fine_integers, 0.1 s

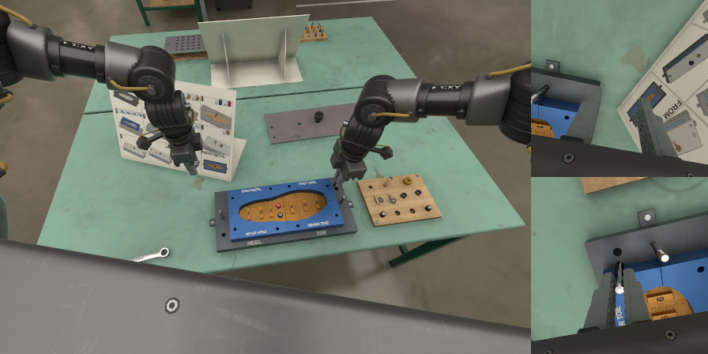R 524 -153 900, 0 0 -100, -96 -29 0, 11. L 471 275 948, 0 0 -100, 96 29 0, 38. Base. Head 9 59. Camera 118 10 1516, 52 8 -85, 15 -99 0
52392,-15271,89954,25239,-18683,29,1055,47091,27533,94827,-18746,-25203,9,3816,0,0,0,1549,10213

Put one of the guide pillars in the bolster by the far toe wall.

52457,-15416,89725,25234,-18685,38,4,47067,27545,94836,-18747,-25205,8,3816,-4,0,2,1539,10213
